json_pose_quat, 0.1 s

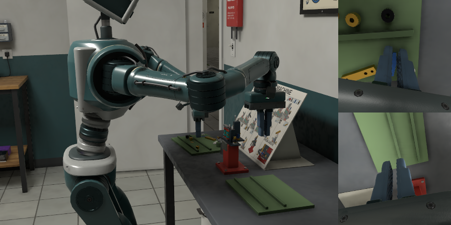R 468 -285 1040, 0 -2 -100, -100 -2 0, 8. L 420 329 872, 0 0 -100, 15 99 0, 9. Base. Camera -25 -1442 1379, 17 96 -22, 98 -18 -3
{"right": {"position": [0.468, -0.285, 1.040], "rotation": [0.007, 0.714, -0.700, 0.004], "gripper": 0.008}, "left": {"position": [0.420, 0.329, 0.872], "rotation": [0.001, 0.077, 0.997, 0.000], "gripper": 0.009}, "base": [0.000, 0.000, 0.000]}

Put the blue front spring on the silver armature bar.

{"right": {"position": [0.469, -0.285, 1.040], "gripper": 0.009}, "left": {"position": [0.421, 0.327, 0.876], "rotation": [0.001, 0.079, 0.997, 0.000], "gripper": 0.007}}
